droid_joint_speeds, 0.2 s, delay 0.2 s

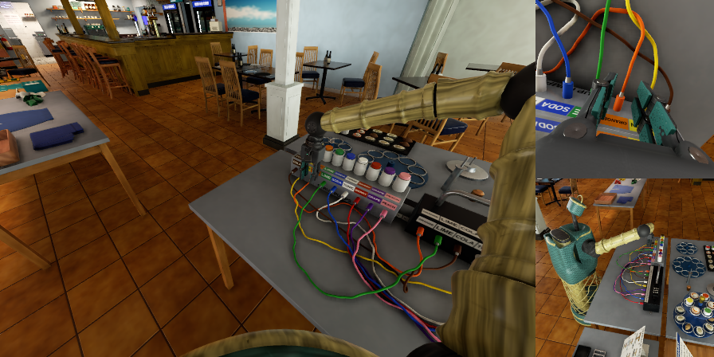R joints 131 46 36 102 -66 -65 92, 745 -343 912, 0 0 -100, 82 57 0, 36. Torso joints 565. Base. Camera 134 -20 1425, 76 -17 -62, -22 -97 0

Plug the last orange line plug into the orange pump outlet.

[0.18, -0.05, 0.06, 0.17, 0.12, -0.10, 0.16, 0.30, 0.007, 0.000, 0.000, 0.00]
